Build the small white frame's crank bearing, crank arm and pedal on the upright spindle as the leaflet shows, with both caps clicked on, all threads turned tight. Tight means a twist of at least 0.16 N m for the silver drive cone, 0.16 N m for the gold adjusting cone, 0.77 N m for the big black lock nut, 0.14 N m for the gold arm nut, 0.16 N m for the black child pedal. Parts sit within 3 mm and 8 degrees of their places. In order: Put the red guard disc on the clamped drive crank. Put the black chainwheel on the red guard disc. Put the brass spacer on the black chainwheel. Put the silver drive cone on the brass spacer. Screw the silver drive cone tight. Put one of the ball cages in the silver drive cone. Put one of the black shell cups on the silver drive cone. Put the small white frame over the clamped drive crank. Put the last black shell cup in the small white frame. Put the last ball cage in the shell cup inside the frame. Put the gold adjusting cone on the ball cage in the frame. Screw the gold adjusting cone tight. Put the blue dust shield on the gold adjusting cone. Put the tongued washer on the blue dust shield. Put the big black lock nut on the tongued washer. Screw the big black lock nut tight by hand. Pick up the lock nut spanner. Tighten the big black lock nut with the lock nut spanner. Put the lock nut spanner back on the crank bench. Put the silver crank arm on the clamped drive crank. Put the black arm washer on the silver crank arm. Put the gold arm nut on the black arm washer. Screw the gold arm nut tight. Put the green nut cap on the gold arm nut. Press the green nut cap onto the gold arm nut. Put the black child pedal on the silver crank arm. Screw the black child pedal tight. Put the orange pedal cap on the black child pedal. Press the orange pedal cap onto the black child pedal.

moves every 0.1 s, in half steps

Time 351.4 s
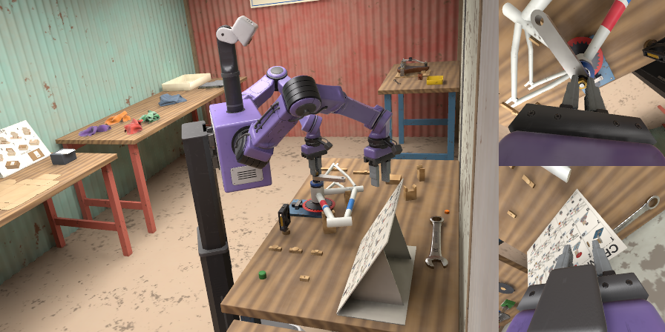C520 R584664608500600500584500554039e522572565 L543689705500600500409500459016e516599776

L500500500500550500500
hold
hold
hold
L498500499500500500513
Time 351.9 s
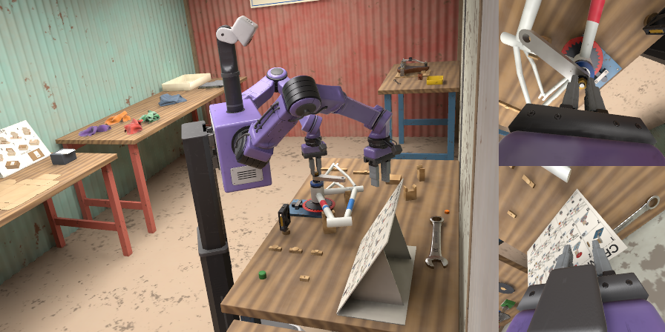C520 R584664608500600500584500554039e522572565 L543689705500600500401500488016e516600777

hold
hold
hold
L500500500500498500500
L500500500500484500500e499504502
L500498500500464500500
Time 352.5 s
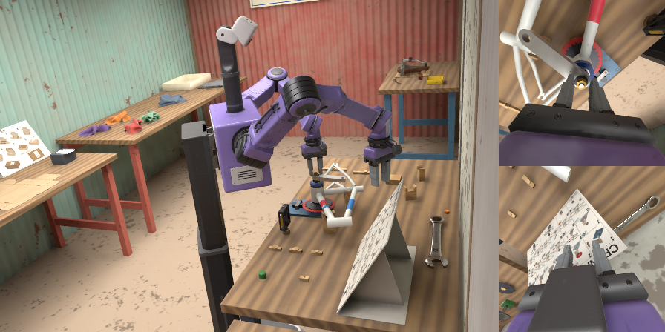C520 R584664608500600500584500554039e522572565 L542689705500600500401500486029e516600777

L500498500500430500500
L500498500500400500500
L500500500500380500500e501472486
L500500500500370500500
L500500500500366500500
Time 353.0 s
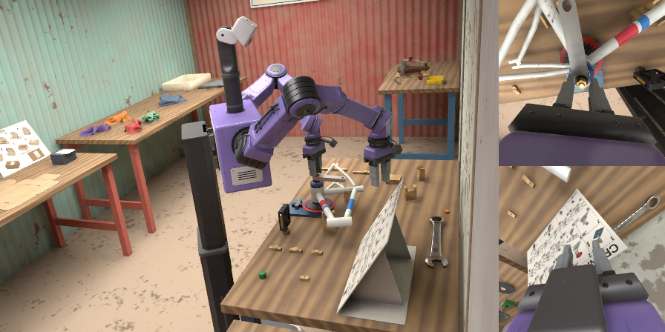C520 R584664608500600500584500554039e522572565 L542689705500600500440500420029e516595774

L500500500500366500500e501464478
L500500500500366500500
L500500500500366500500
L500500500500366500500e499460469
L500500500500366500500
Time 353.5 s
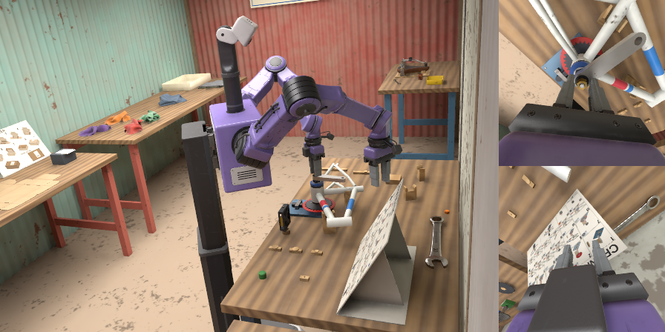C520 R584664608500600500584500554039e522572565 L543689705500600500542500409029e516585768

L498500499500366500500
L500498500502366501500e497454458
L500498500500366500500
L500500500500366500500
L499500502500366500500e493454444
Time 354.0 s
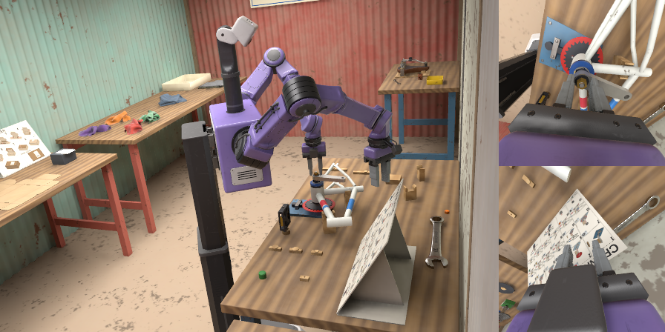C520 R584664608500600500584500554039e522572565 L543689705500600500600500494029e515574757

L500500500499366502500
L500498500499366502500
L500500500500366500500
L500500500500366500500e485464428
L500500500500366500500
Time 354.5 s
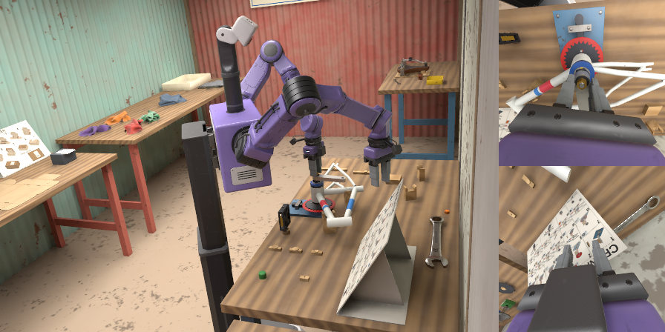C520 R584664608500600500584500554039e522572565 L543689705500600500551500586029e512565741

L500498500500366500500
L499498502500366500500
L499500502500366500500e486486439
L500500500499366502500
L500500500499368502500
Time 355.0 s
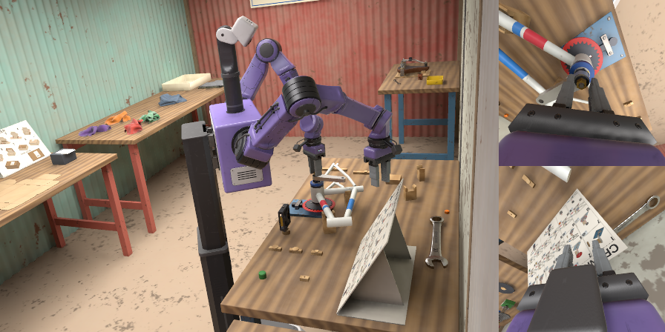C520 R584664608500600500584500554039e522572565 L542689705500600500448500585029e509560726

L500500500500368500500
L500500500500372500500
L498500499500380500500
L500500500500404500500
L500500500500434500500
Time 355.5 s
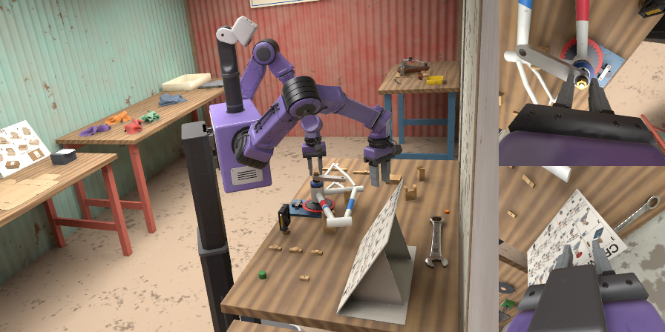C520 R584664608500600500584500554039e522572565 L542689705500600500400500504029e505559714

L500500500500466500500
L500500500500488500471
hold
hold
hold
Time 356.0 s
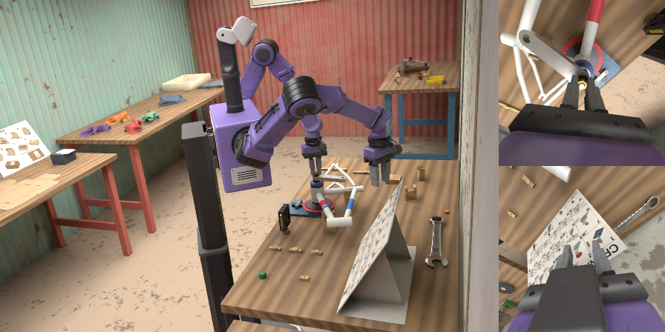C520 R584664608500600500584500554039e522572565 L543689705500600500401500489016e505559712

L500500500500502500500
L500500500500516500500
L500500500500536500500
L500500500500572500500e510498536
L500500500500602500500
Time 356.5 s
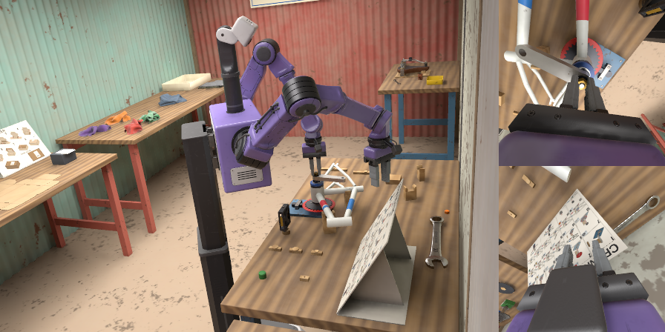C520 R584664608500600500584500554039e522572565 L543689705500600500402500519016e506559714

L500500500500624500500
L500500500499632502500
L500500500499636502500
L500500500499636502500
L500500500499636502500e515514572
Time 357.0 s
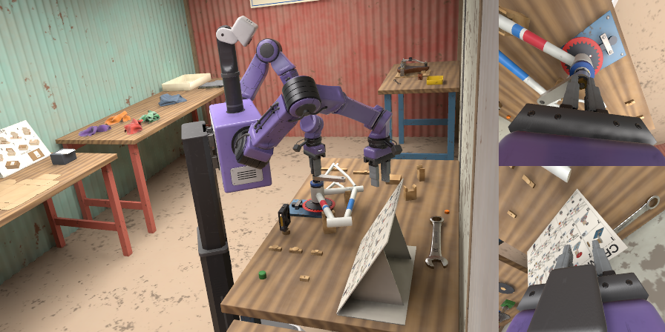C520 R584664608500600500584500554039e522572565 L543689705500600500470500595016e509560727

L500500500499636502500
L498500499500636500500
L498500499500636500500e516530581
L498500499499636502500
L498500499499636502500
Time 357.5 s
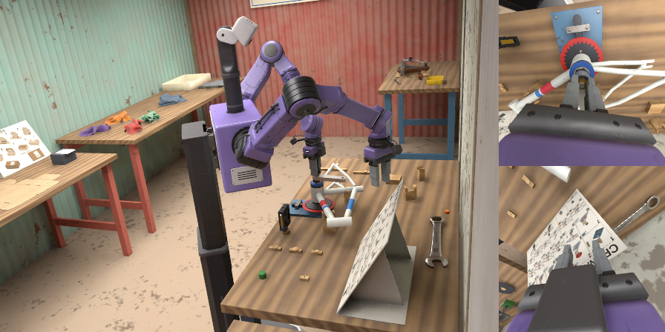C520 R584664608500600500584500554039e522572565 L543689705500600500572500570016e513566744

L500500500499636502500
L500500500499636502500
L500500500499636502500e509550570
L500500500500638500500
L500500500500638500500
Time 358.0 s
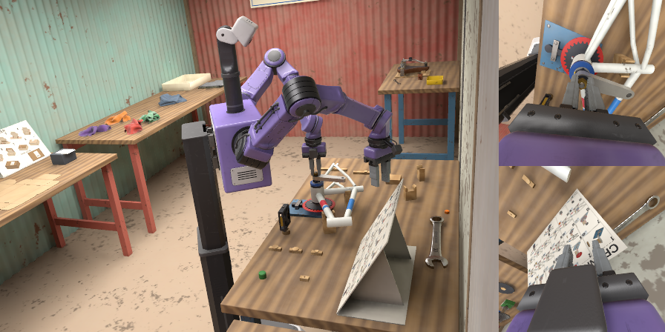C520 R584664608500600500584500554039e522572565 L543689705500600500594500467016e515577760

L500500500500636500500e504550551
L500500500499636502500
L500500500499636502500
L500500500499638502500e500544536
L500500500500638500500
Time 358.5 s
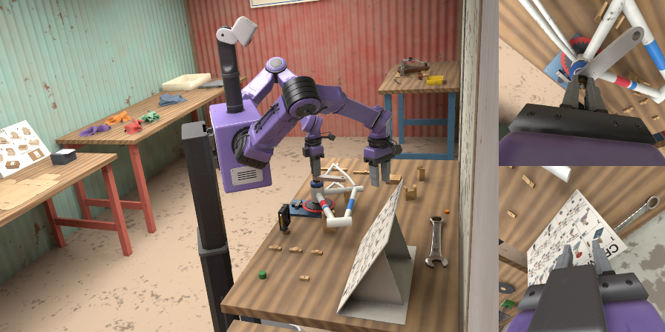C520 R584664608500600500584500554039e522572565 L543689705500600500513500401016e516588769

L500500500500636500500
L500500500499636502500e499540527
L500500500499632502500
L500500500499624502500
L500500500500598500500
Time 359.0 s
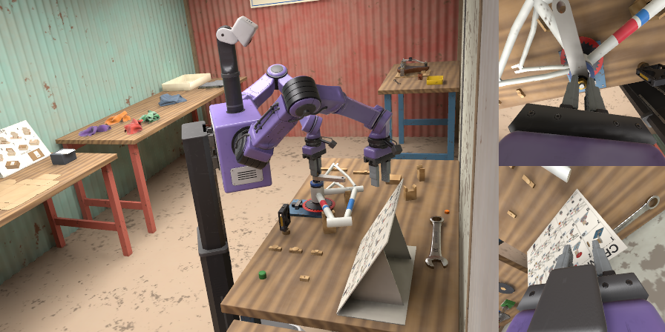C520 R584664608500600500584500554039e522572565 L543689705500600501421500439016e516596775

L500500500500568500500e499520512
L500500500500536500500
hold
hold
hold
L500500500500500500513
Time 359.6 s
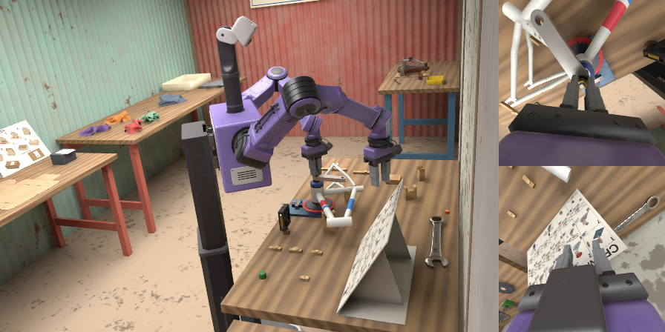C520 R584664608500600500584500554039e522572565 L543689705500600501409500458016e516599776

hold
hold
hold
L498500499500492500500
L498500499500476500500
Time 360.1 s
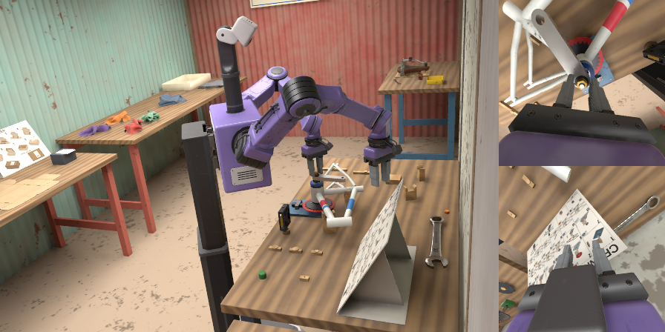C520 R584664608500600500584500554039e522572565 L543689705500600501410500456029e516599776

L500500500500448500500
L500498500500414500500
L500498500500388500500e500472487
L500500500498374499500
L500500500498368499500e498470483
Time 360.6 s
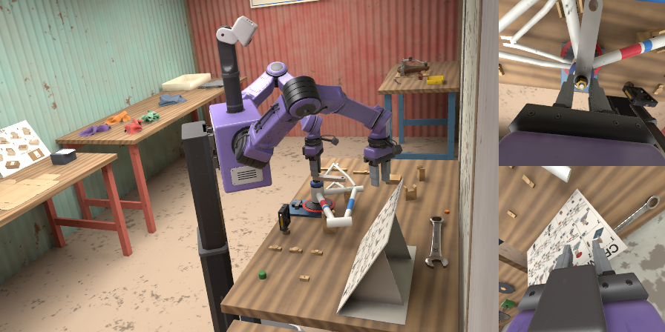C520 R584664608500600500584500554039e522572565 L543689705500600500457500410029e516593773

L499500502500366500500
L499500502500366500500e499462474
L500500500500366500500
L500500500500366500500e500460467
L500498500500366500500
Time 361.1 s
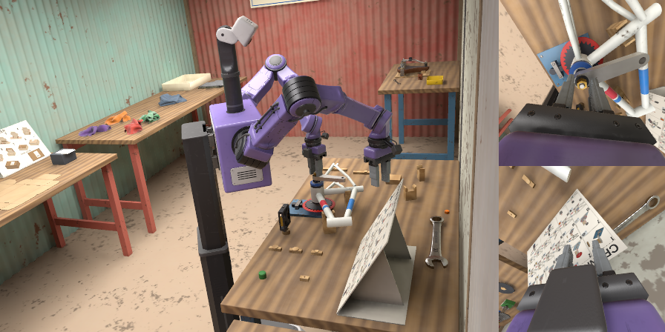C520 R584664608500600500584500554039e522572565 L543690705500600500568500426029e516584767

L500498500500366500500
L500498500500366500500e495456454
L498500499499364502500
L500500500499366502500
L500500500500366500500e492454438
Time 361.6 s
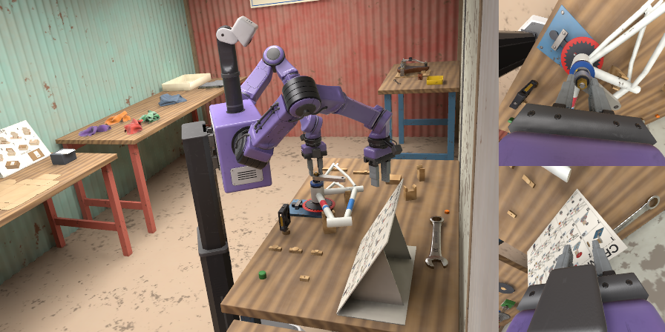C520 R584664608500600500584500554039e522572565 L543689705500600499597500526029e515573756

L500500500502366501500
L500500500502366501500
L500498500500366500500
L500498500500366500500e485468431
L499500502500366500500
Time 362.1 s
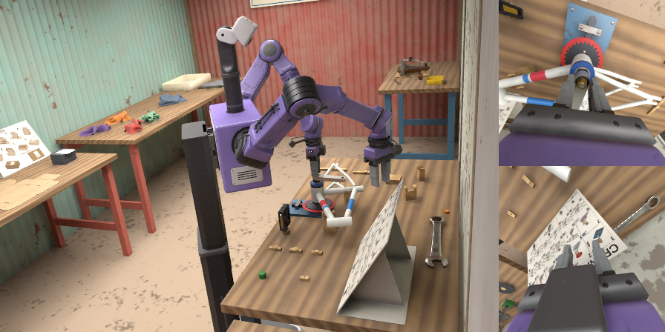C520 R584664608500600500584500554039e522572565 L542689705500600500522500598029e512564739

L499500502500366500500
L500500500500366500500
L500500500500366500500e487488442
L501500498500368500500
L500500500500368500500
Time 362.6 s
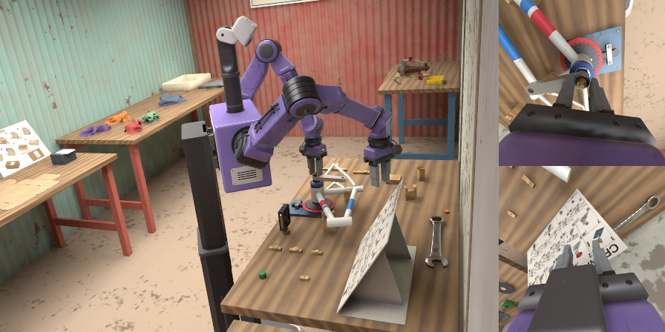C520 R584664608500600500584500554039e522572565 L543689705500600500424500565029e508560724

L500500500500368500500
L500500500500368500500
L500500500500372500500
L500498500500390500500e488500463
L500498500500420500500
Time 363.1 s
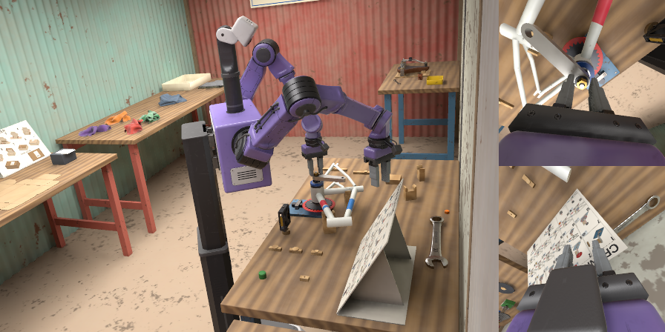C520 R584664608500600500584500554039e522572565 L543689705500600500404500472029e505560712

L499500502500452500500e498500493
hold
L500500500500494500471
L500500500
hold
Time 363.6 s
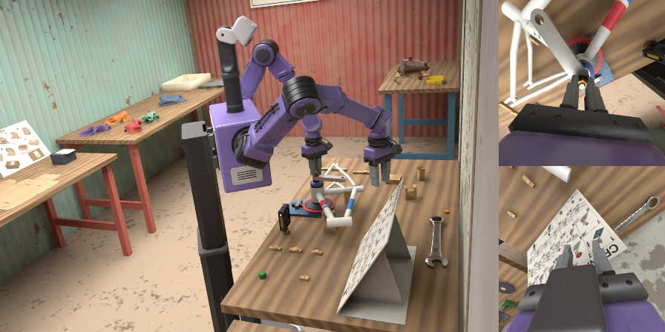C520 R584664608500600500584500554039e522572565 L543689705499600500409500458016e505560711

hold
L500500500500508500500
L500500500500524500500
L500500500500552500500
L500500500500586500500
L500500500498612499500
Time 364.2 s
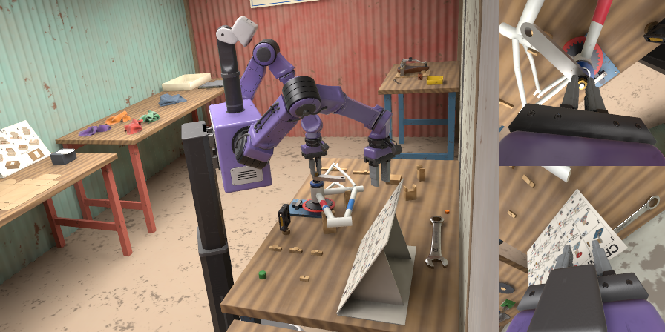C520 R584664608500600500584500554039e522572565 L543689705500600500401500487016e506560714

L498500499498626499500
L498500499498632499500e515504559
L498500499500634500500
L498500499499634502500
L498500499499634502500
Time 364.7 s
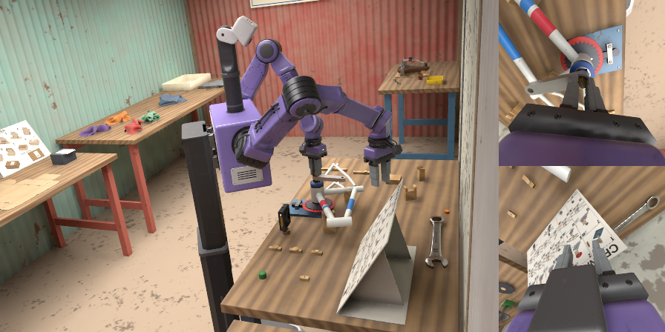C520 R584664608500600500584500554039e522572565 L543689705501600501440500580016e509560726

L498500499499634502500e517518573
L497500500499634502500
L497500500499632502500
L497500500499632502500e516534581
L497500500499634502500
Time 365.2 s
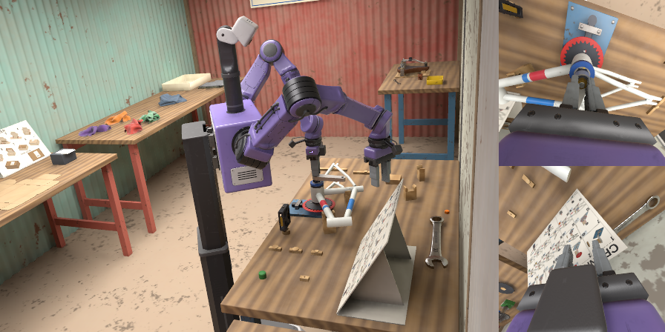C520 R584664608500600500584500554039e522572565 L543690705501600500542500591016e512565742

L497500500500634500500e515544582
L497500500500634500500
L499500502500634500500
L499500502500634500500e508550562
L499500502500634500500
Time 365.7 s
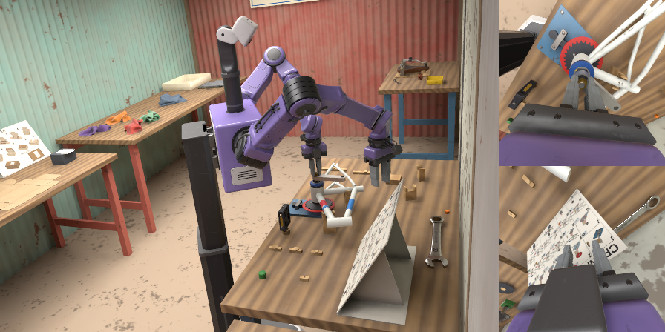C520 R584664608500600500584500554039e522572565 L543690705500600500600500505016e515575758

L499500502500634500500e504552554
L499500502500634500500
L499500502500634500500
L499500502500634500500e502544534
L500500500500634500500
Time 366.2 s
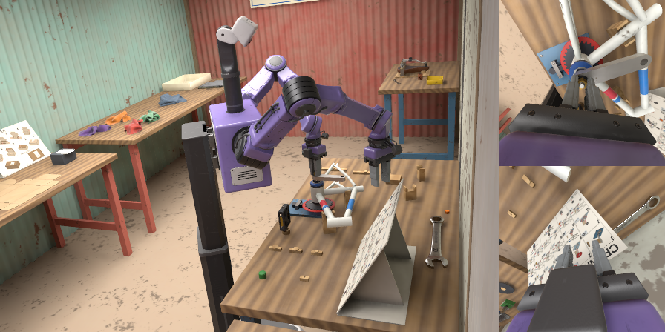C520 R584664608500600500584500554039e522572565 L542690705500600500551500414016e516586769

L500500500500634500500e503544530
L500500500500634500500
L500500500500634500500
L500500500500632500500e499538522
L500500500500628500500
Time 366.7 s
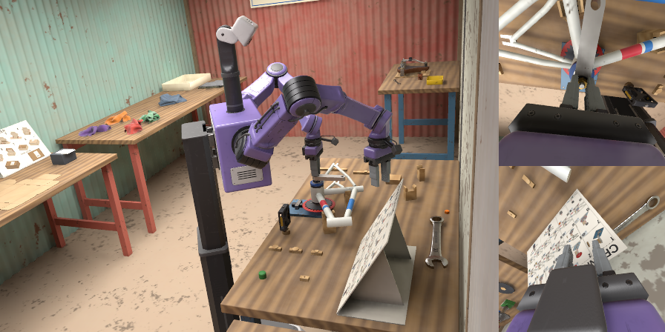C520 R584664608500600500584500554039e522572565 L542690705500600500449500414016e516595774

L500500500500610500500
L500500500500582500500
L500500500500550500500
hold
L500500500500510500500
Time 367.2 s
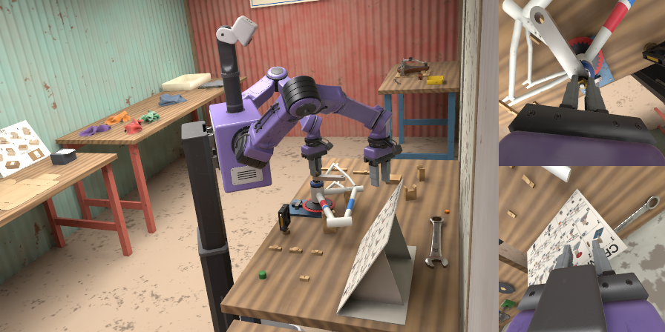C520 R584664608500600500584500554039e522572565 L543690705500600500410500456017e516599776

hold
hold
L500500500500502500512
hold
hold
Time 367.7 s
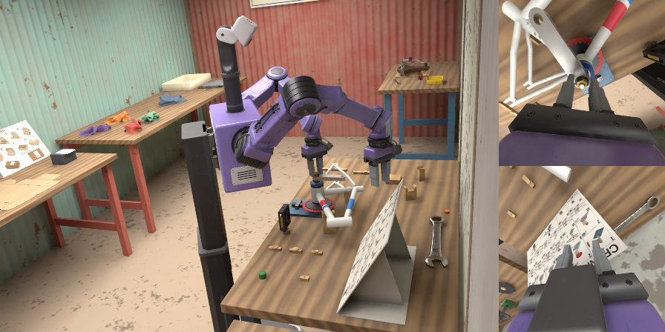C520 R584664608500600500584500554039e522572565 L543690705500600500409500458029e516599776

hold
L498500499500498500500
L498500499500486500500e500500500
L500500500500466500500
L500500500500432500500
L500500500500404500500e500480490
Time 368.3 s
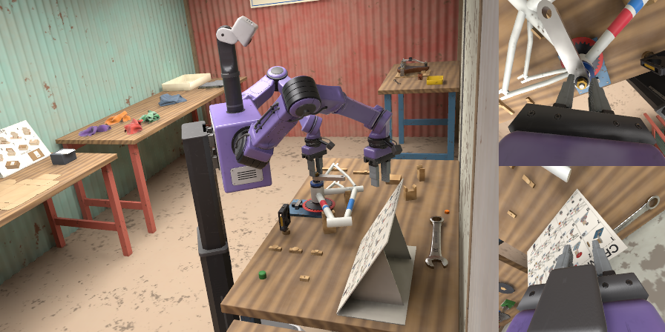C520 R584664608500600500584500554039e522572565 L543690705500600500420500440029e516598776

L500498500500388500500
L500498500500386500500
L500498500500408500500e500476487
L500500500500436500500
L500500500500466500500
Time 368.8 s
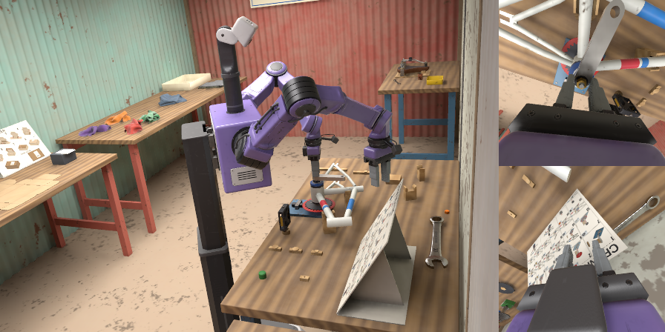C520 R584664608500600500584500554039e522572565 L543690705500600500481500402029e516593773

L499500502500486500471
hold
hold
hold
L500500500500504500500
L500500500500518500500
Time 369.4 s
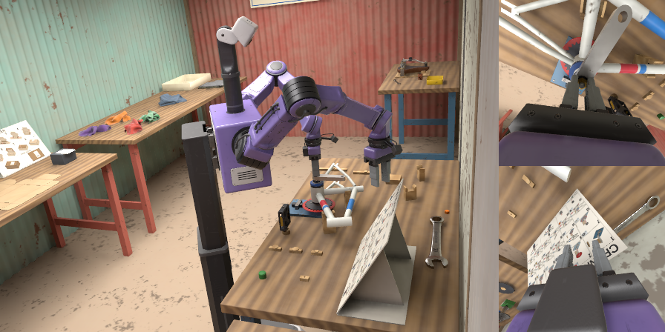C520 R584664608500600500584500554039e522572565 L543690705500600500491500400017e516592773

L500500500500530500500
L500500500500526500500
L500500500500514500500
hold
hold
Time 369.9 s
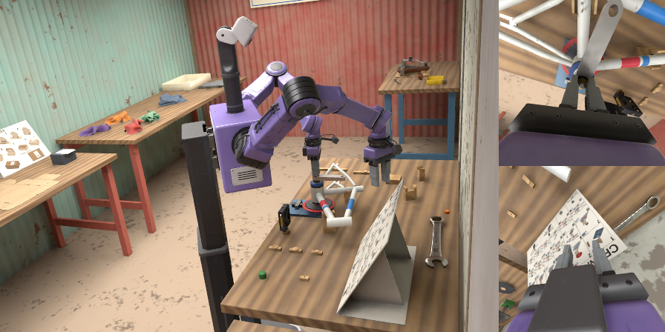C520 R584664608500600500584500554039e522572565 L543690705500600500478500402018e516593773

L500500500500502500511
hold
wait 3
L500500500500502500500
L500498500
L500482500
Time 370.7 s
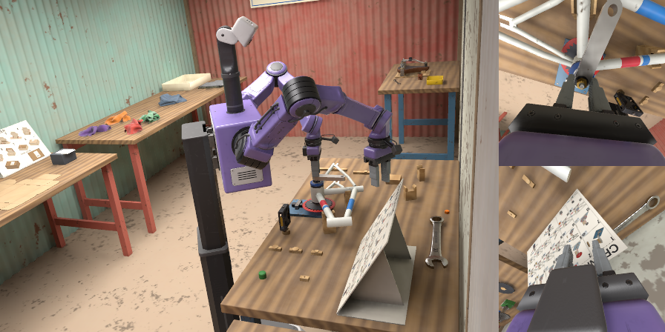C520 R584664608500600500584500554039e522572565 L543690705500600500477500403029e516593773

L500464497500502500514
L500452477500510497500
L502454451498522493500e510482480
L507478412495540486500e541494453
L511506380492554481500e563510430
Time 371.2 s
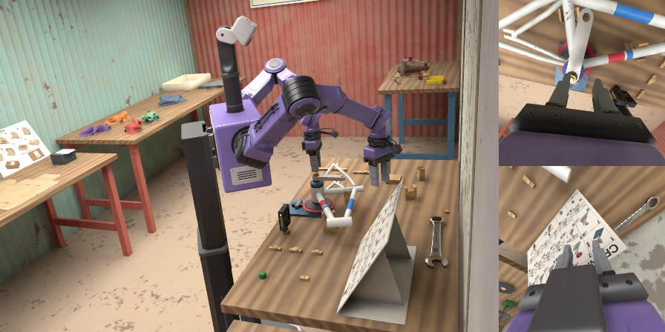C520 R584664609500600500584500554039e522572565 L543681700503600499469500405043e517589769

L511526357487562480500e574526413
L510530352485566481500e571538411
L509530350483566482500e564548413
L507528349481566483500e556556417
L505528348479566484500e549568419
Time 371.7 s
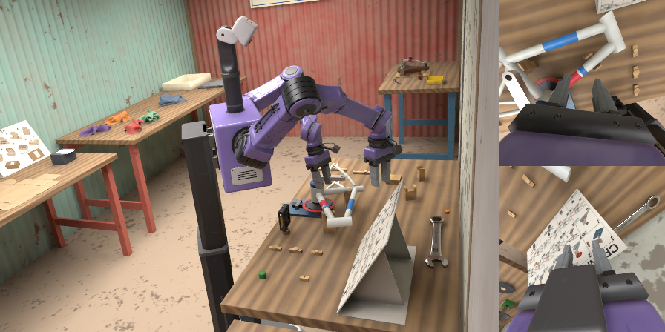C520 R584664608500600500584500554039e522572565 L546688664514598483423500436043e533597748

L505528348477566487500e541576423
L505528352476566489500e532578429
L503526364476560492500e523580437
L501520393480548493500
L500512427485532496500
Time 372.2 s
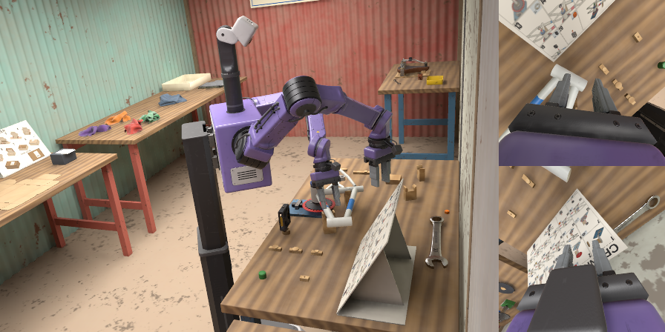C520 R584664608500600500584500554039e522572565 L546693632508592462402500480043e540614732

L501508463491518498500
hold
hold
hold
L500500500
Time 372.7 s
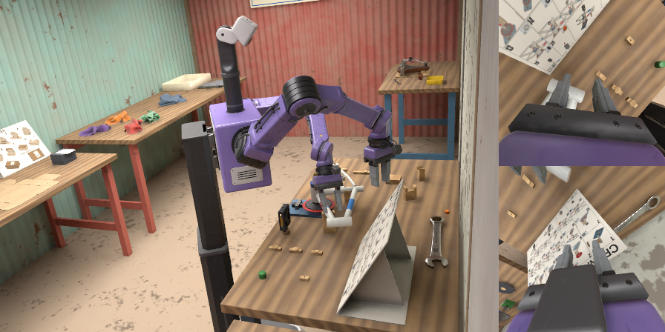C520 R584664608500600500584500554039e522572565 L546694627505591458401500487043e541617729

hold
B496500493
B489500479
B481501462
R491496496 B474501447
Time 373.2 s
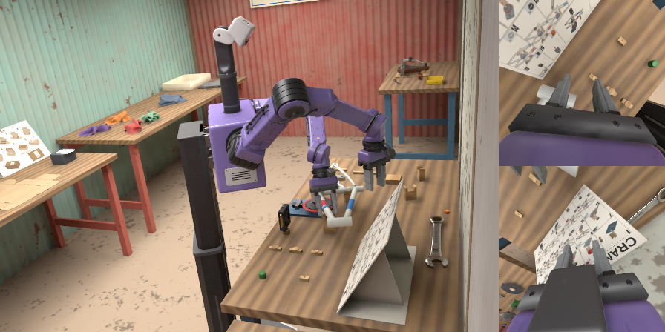C520 R576664600500600500587501549039e513572562 L539695621502591458400499494043e540617725

L492498494 B468502436
R494498495 L494498495 B464503427
B462503422
B461503422
R499498502 B461503424
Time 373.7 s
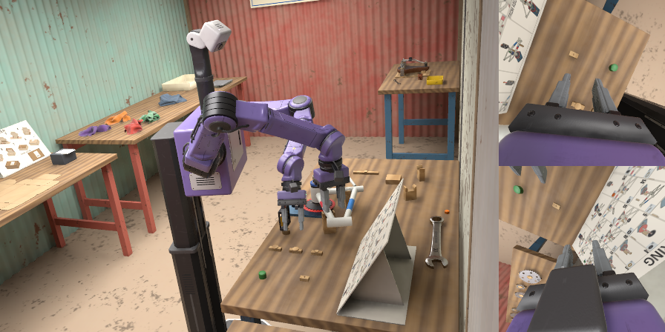C520 R535664571500600500597500524039e467572551 L505694601491591459402500520043e534617702

B463503428
B467503436
R502500504 B473502447
B480502462
L508500503 B487501478
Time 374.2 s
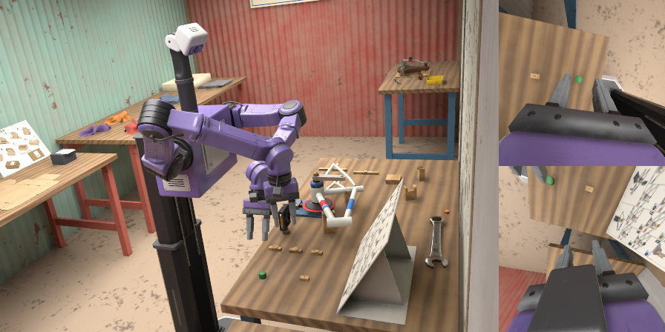C520 R500664557501600500600499505039e427572551 L476694592484591461408500539043e524617684

R509502502 B495501492
R509502502
L504502501
hold
hold
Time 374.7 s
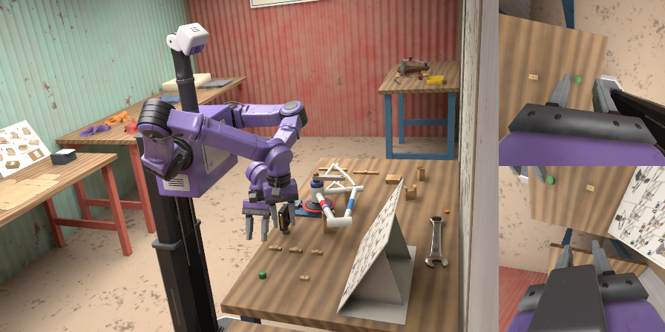C520 R500664557500600500600500504039e424572551 L477695592483591461408500539043e523617684

L497498500
hold
hold
L503502500 B500500500
L500512500
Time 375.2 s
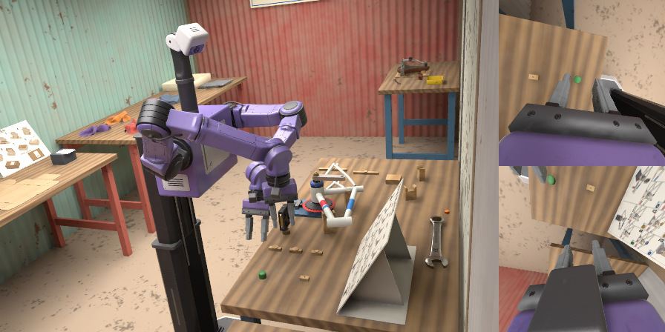C520 R500664557500600500600500504039e424572551 L477695592483591461408500539043e523617684

L499526502
L500550503
L505572504e496544495
L506586502500498500500e495550494
L508586503e494552495
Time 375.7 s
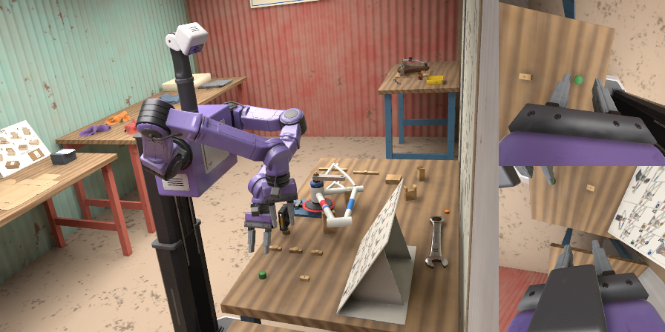C520 R500664557500600500600500504039e424572551 L477709593483591461408499539043e523624682

L506568502e494540495
L503544502498500499500e496528499
L500524503
hold
L500502500
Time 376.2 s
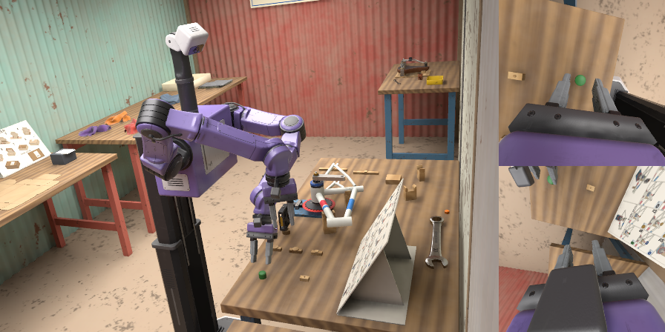C520 R500664557500600500600500504039e424572551 L478717593484591461408500539043e522630682

hold
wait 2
L498504499
L500512497
L496524495
L498534493
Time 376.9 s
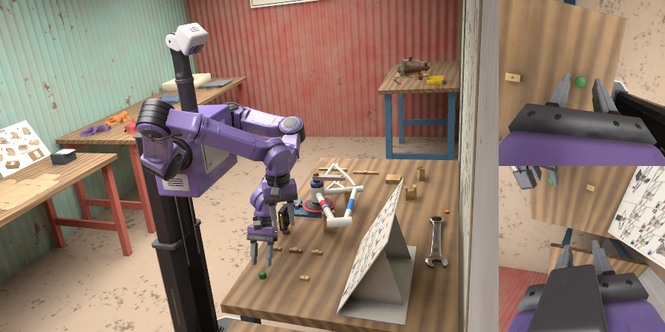C520 R500664557500600500600500504039e424572551 L478720592484591461408500539043e521632681

L496540492
L497540490
L496532492e489528494
L498522496e492522497
L498510499
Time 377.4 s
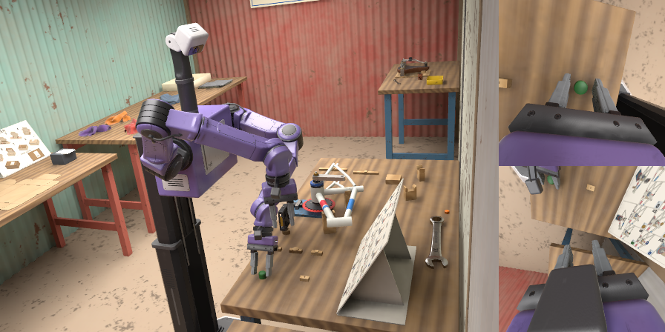C520 R500664557500600500600500504039e424572551 L477727591484591461408500539043e518637679

hold
hold
L500500500
L500500500500500500460
L500500500500500500460
L500500500500500500472
